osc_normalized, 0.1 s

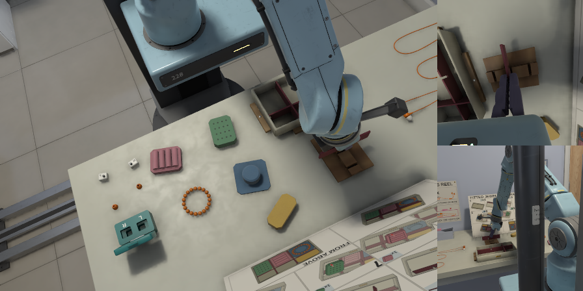R 555 180 829, 1 35 -94, 100 -2 0, 2. Base. Camera 749 -83 1419, -45 7 -89, 40 91 -13

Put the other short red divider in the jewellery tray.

[-0.070, 0.016, 0.054, 0.010, -0.004, -0.199, 1.00, 0.000, 0.000, 0.000]
